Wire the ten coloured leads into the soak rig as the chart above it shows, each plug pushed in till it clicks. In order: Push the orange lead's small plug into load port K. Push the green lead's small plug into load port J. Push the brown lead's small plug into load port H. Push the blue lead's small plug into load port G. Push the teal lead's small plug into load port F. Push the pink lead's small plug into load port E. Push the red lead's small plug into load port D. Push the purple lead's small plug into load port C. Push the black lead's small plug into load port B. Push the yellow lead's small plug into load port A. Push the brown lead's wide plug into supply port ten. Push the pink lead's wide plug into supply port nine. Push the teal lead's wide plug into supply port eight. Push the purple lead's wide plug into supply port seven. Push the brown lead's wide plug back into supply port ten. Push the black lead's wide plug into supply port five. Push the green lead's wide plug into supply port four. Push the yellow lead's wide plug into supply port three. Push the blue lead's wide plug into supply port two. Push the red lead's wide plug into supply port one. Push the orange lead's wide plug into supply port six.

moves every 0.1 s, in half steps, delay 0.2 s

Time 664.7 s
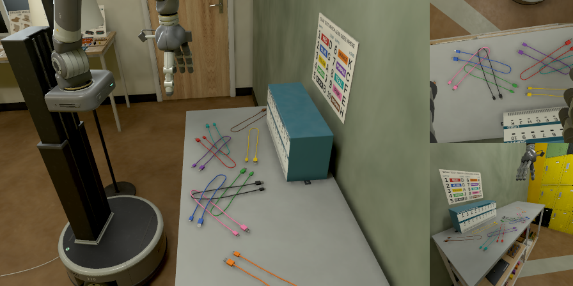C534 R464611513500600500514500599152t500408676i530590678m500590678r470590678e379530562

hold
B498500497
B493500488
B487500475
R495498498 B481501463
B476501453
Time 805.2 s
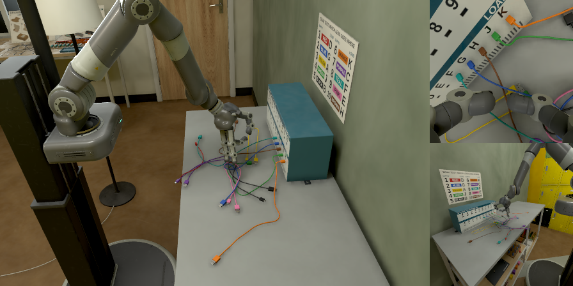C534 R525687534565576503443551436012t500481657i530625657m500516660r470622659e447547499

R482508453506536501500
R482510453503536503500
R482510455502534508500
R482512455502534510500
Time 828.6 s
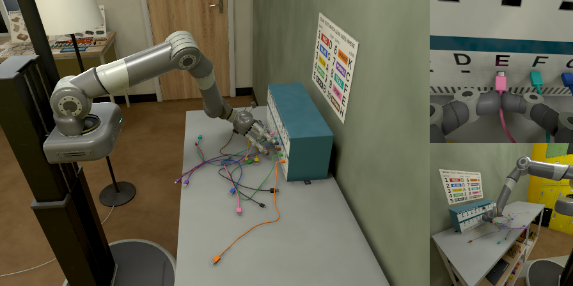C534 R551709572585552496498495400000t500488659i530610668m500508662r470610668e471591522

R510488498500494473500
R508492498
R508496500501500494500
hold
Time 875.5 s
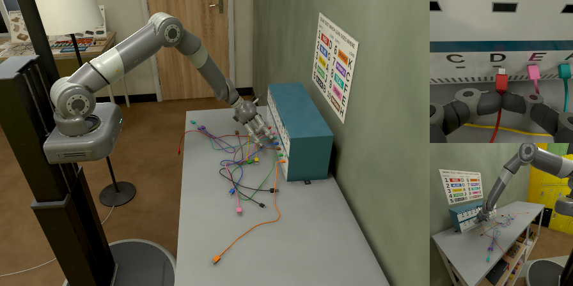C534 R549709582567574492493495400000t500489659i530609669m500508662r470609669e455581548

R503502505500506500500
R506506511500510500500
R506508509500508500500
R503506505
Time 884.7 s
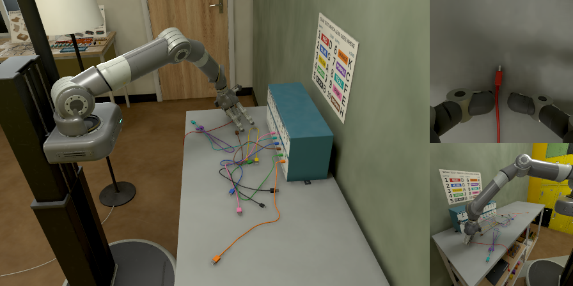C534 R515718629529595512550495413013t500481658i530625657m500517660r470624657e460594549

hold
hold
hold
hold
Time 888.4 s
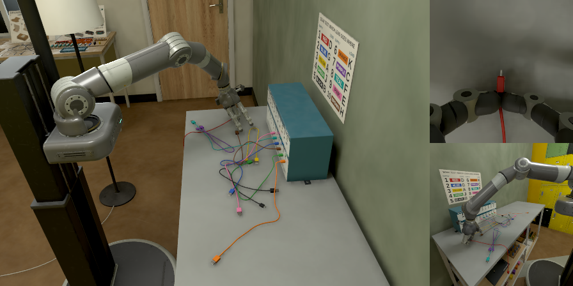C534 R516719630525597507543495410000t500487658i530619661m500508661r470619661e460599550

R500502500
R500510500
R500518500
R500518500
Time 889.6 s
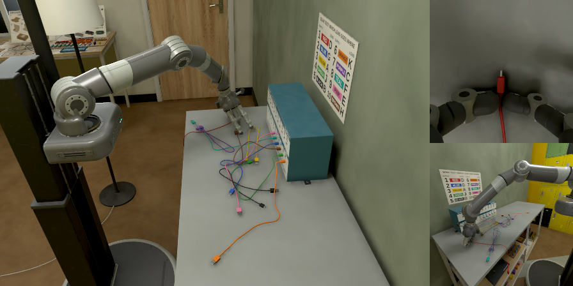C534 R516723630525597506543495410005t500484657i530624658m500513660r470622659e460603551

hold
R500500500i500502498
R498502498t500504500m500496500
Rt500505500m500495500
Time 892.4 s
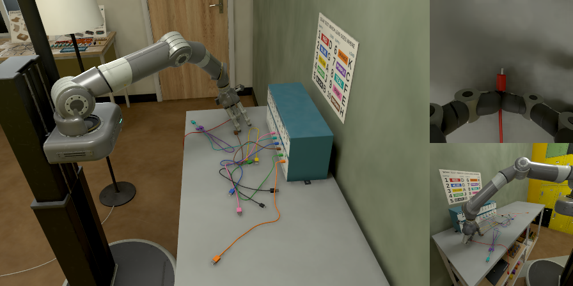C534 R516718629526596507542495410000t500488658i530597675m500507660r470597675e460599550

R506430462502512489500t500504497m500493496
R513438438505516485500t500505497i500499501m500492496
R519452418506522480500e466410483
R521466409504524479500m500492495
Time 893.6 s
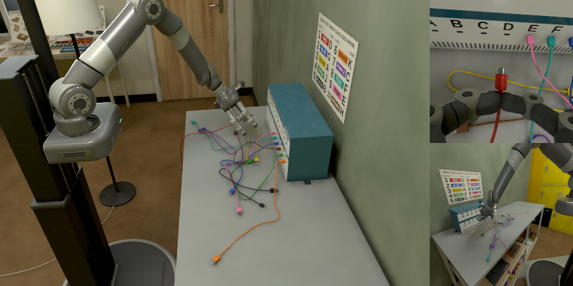C534 R529694584563577494498494400000t500488658i530595676m500507660r470595676e441561549

R549538500m500491495
R537532502t500506496m500490494
R527524502502500498500
R513512501t500506497m500491495
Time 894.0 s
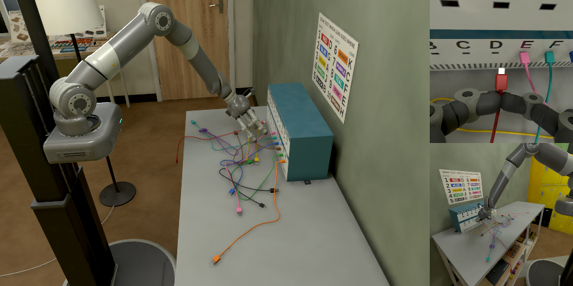C534 R542703582566574490493492401000t500488658i530595677m500507660r470595676e447572552

R502502502t500504498i500499500m500494497r500499500
Rt500503498i500502499m500495497r500502499
Ri500505498r500505498
Ri500506497r500506497
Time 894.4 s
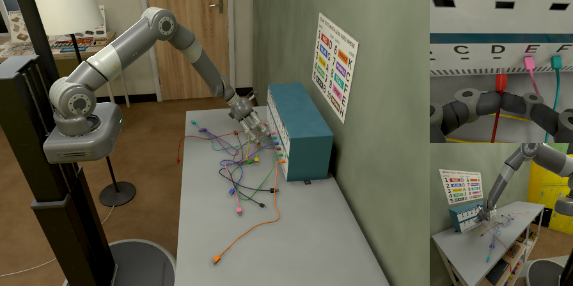C534 R544705582567574490493493401000t500488658i530594677m500507660r470594676e449576553

Ri500505497r500505498
hold
Ri500502499r500502499
Ri500502499r500501499
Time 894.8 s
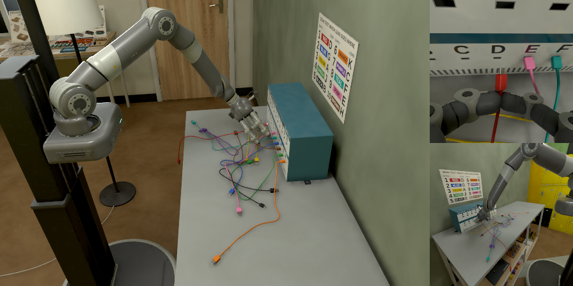C534 R544705582567574490493493400000t500488658i530600674m500508660r470601673e449576553

hold
hold
hold
hold
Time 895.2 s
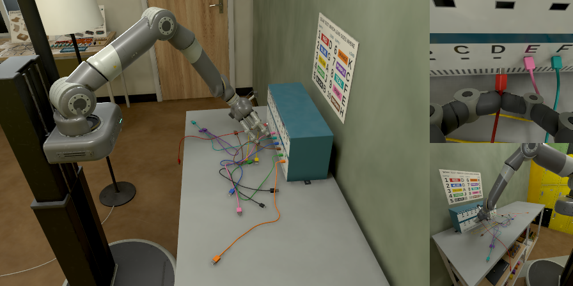C534 R544705582567574490493493400000t500488658i530602673m500508660r470602673e449576553

hold
R506504499498500500500
R512508497i500501499m500496498r500502499
R516508499498502500500t500502499i500504498r500504498
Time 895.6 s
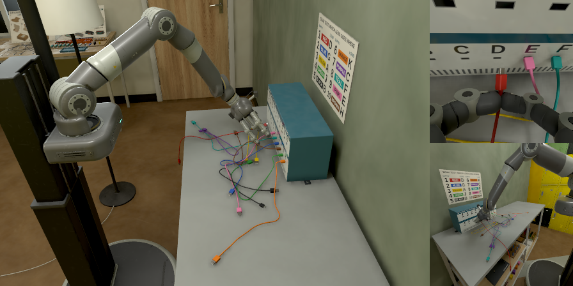C534 R545705582567574490493493401000t500488658i530602672m500508660r470602672e449576553

R516506499i500505497r500506497
R512508497498500500500i500505497r500505497
R512506497498500498500i500504498r500504498
R510504498498500498500
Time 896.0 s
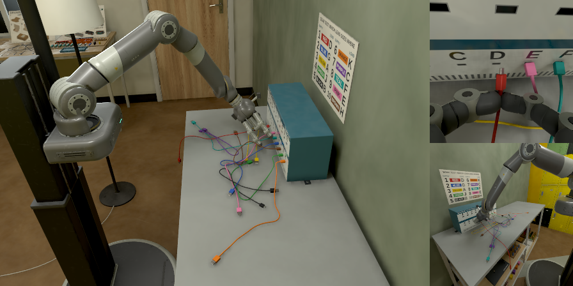C534 R548707582566574488492491401000t500488658i530606670m500508661r470607670e451579552

R506502499i500502499
R504502499
Rr500500499
hold
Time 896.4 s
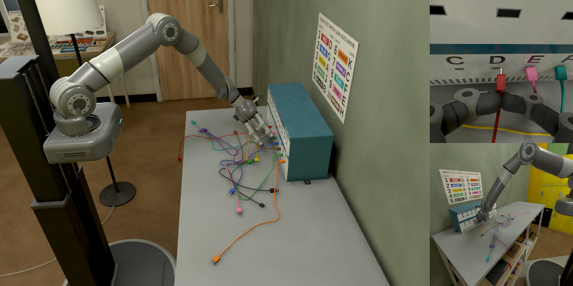C534 R550708582567573487492490401000t500488658i530610668m500508661r470610668e452581553

Rr500501499
hold
hold
hold
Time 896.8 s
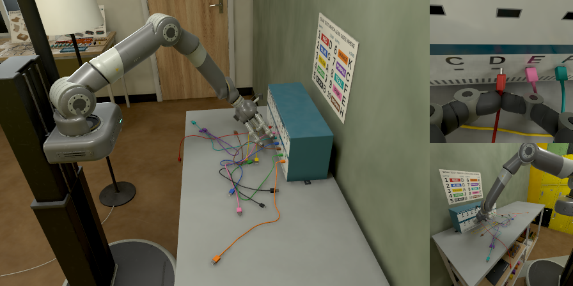C534 R550708582567573487492490401000t500488658i530610668m500508661r470610668e452582553

R490486500
R480472500
R478456505500498500500
R480444511500496500500
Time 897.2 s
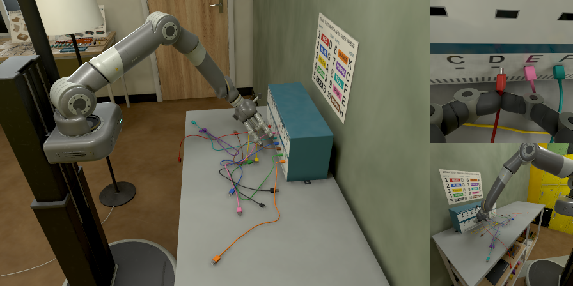C534 R548706582567573487492490401000t500488658i530610668m500508661r470610667e452580552

R486438519500492500500
R491438526498490500500
R497442531498490502500
R499448531500490502500
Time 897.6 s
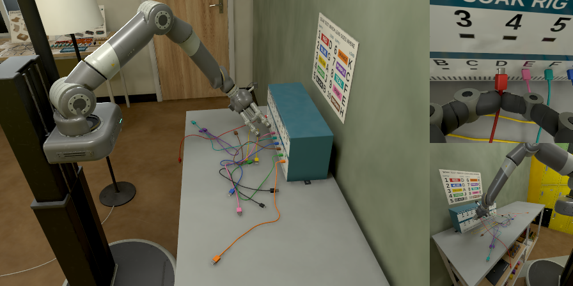C534 R544694585568573491497490401000t500488658i530610668m500508661r470610667e447570550

R502458526500490500500
R500468520500492500500
R501482512
hold
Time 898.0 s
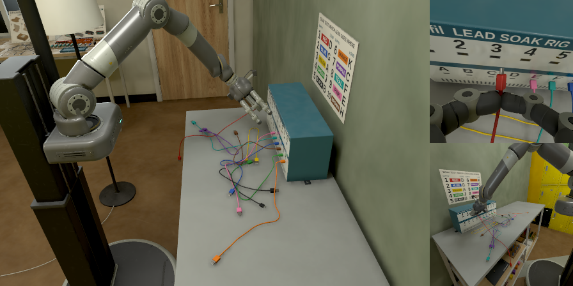C534 R544683591568573495505489401000t500488658i530610668m500508661r470610667e445564547

hold
hold
hold
hold
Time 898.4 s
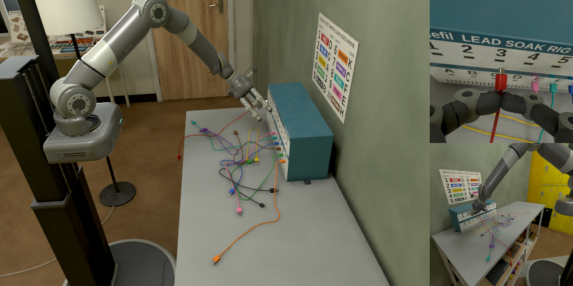C534 R544682592568574496505490401000t500488658i530610668m500508661r470610667e445563546

hold
hold
hold
hold
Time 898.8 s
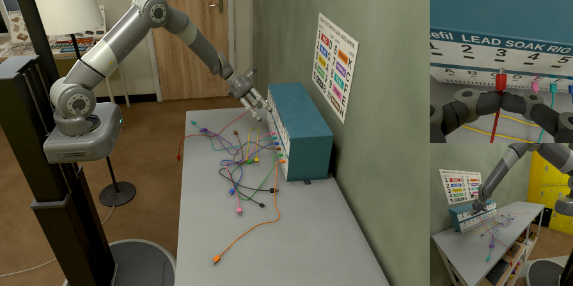C534 R544682592568574496505490401000t500488658i530610668m500508661r470610667e445563546

hold
hold
hold
R497518497
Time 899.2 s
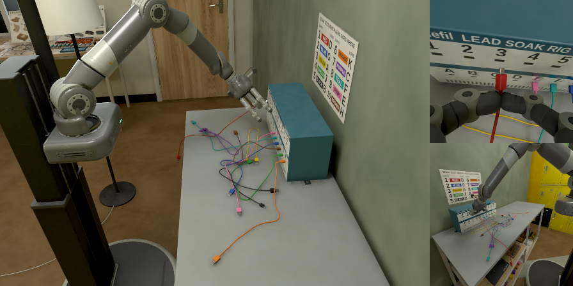C534 R544682592568574496505490401000t500488658i530610668m500508661r470610667e445563546

R496540491
R499558484502504500500
R502564479502506500500
R506564472502510500500
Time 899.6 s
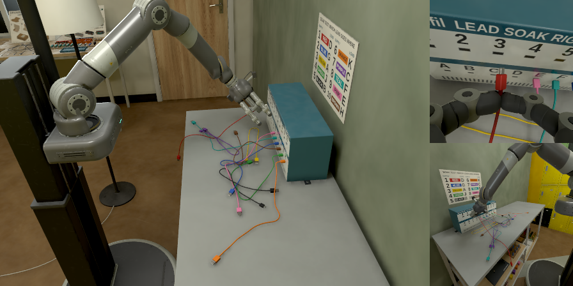C534 R544688591568574496505490401000t500488658i530610668m500508661r470610667e445565547

R510558469504512499500
R514550472504510499500
R516540480502508500500
R517530484500506500500
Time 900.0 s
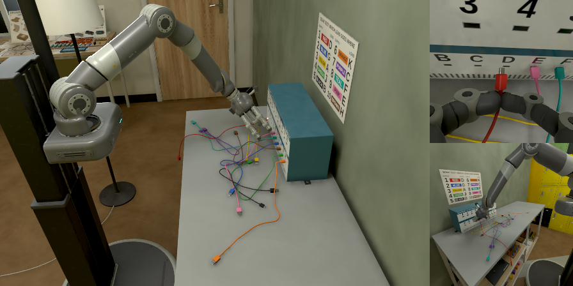C534 R546701585567574492497492400000t500488658i530610668m500508661r470610667e448574551

R514520489500504500500
R507510494
hold
hold
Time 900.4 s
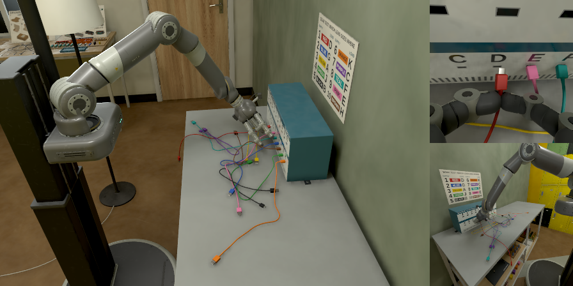C534 R549708582567574490493493401000t500488658i530610668m500508661r470610668e452580552

hold
hold
hold
hold
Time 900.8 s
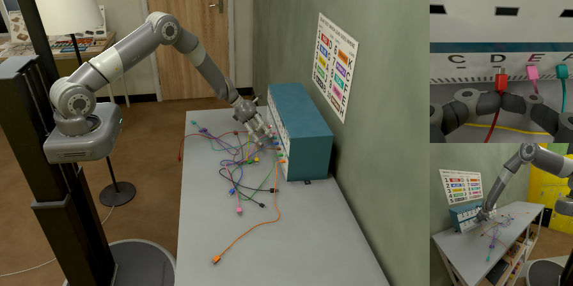C534 R549708582567574490493493401000t500488658i530610668m500508661r470610668e452580552

hold
hold
hold
hold
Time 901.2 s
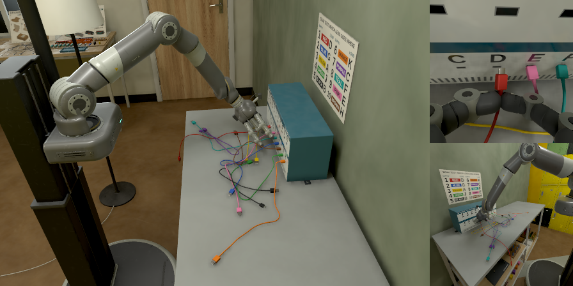C534 R549708582567574490493493401000t500488658i530610668m500508661r470610668e452580552

hold
hold
R502500502490506500500
R505502505480512500500t500503498i500499501m500495497r500498501
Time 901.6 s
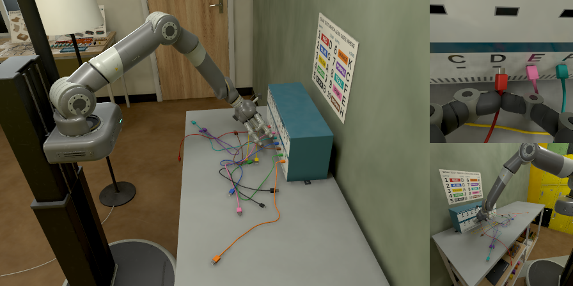C534 R549708582567574490493493401000t500488658i530610668m500508661r470610668e452580552

R504504509476514501500t500504498i500496502r500496503
R502504508478512501500i500495503r500494504
R498502502486508501500t500503498i500495503r500494504
Ri500496502
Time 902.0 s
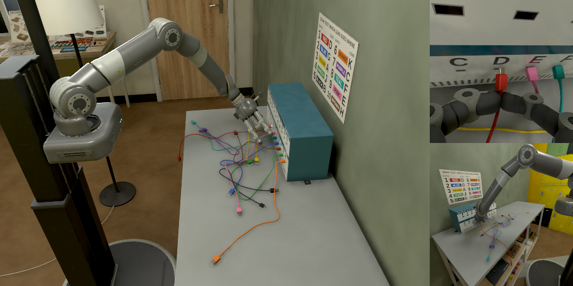C534 R550708583565571474485479403000t500488658i530608670m500508660r470608669e453586555

hold
hold
hold
hold
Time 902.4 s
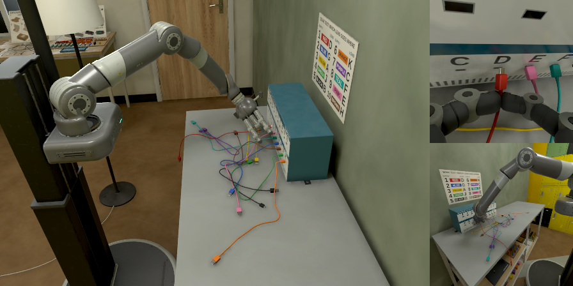C534 R550708583564570470483475405000t500488658i530603672m500508660r470603672e453590556

hold
R502504500
R504508501
R506510501
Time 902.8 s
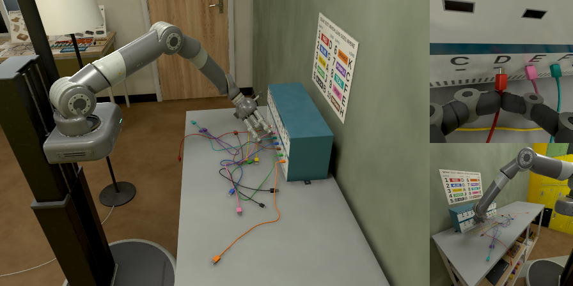C534 R550708583564570470483475405000t500488658i530603672m500508660r470603672e453590556

R504508501
R502506500
R502504500
R502504500
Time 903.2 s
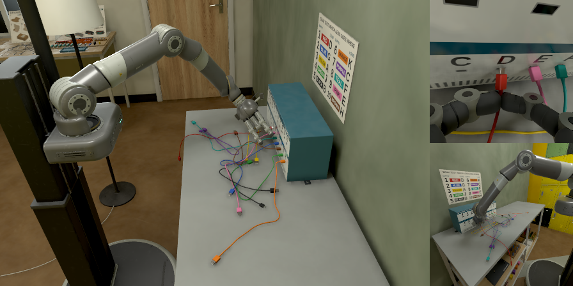C534 R551710583564570470483475405000t500488658i530603672m500508660r470603672e454592557

R502504500
hold
Rt500504498i500499500m500494497r500499500
Rt500503498m500495497
